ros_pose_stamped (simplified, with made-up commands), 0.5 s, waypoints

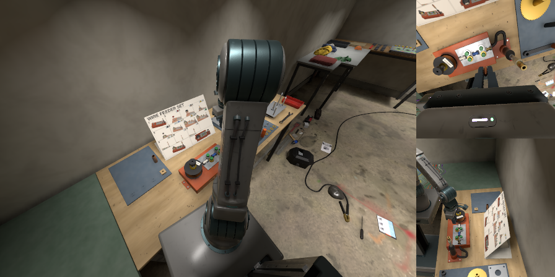R 412 -252 278, 0 0 -100, -6 -100 0, 8. Base. Camera -9 108 764, 57 -36 -73, -54 -84 0
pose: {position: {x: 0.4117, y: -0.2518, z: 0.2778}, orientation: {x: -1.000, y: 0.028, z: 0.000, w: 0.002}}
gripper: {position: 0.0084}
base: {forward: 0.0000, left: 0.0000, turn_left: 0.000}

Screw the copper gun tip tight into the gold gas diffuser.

pose: {position: {x: 0.3917, y: -0.3425, z: 0.3014}, orientation: {x: -0.996, y: -0.090, z: 0.002, w: 0.002}}
gripper: {position: 0.0000}
base: {forward: -0.0001, left: 0.0000, turn_left: 0.000}
